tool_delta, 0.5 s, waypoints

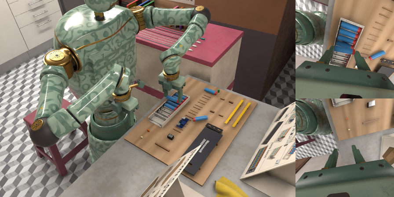R -142 711 689, -1 100 1, 77 1 -63, 44. L 53 776 882, 4 100 4, 82 0 -57, 64. Base. Camera 851, -5 66 75, 100 8 0

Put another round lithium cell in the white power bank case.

R500500500 L462499509499494508489 B500500500
